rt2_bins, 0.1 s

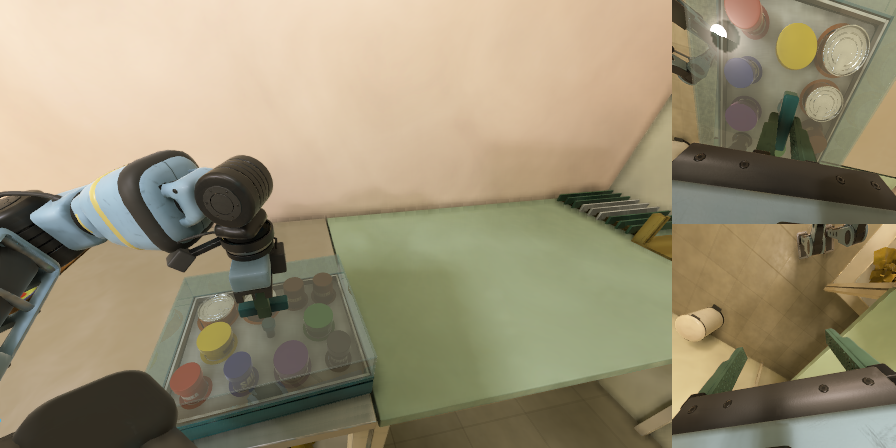R 340 -369 337, 0 0 -100, 0 100 0, 110. L 385 281 125, 0 0 -100, 73 68 0, 18. Base. Head 30 32. Camera 211 44 453, 74 42 -53, 49 -87 0

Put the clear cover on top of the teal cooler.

0 128 128 128 128 128 128 0 128 128 128 128 128 128 232 128 128 128 128 128
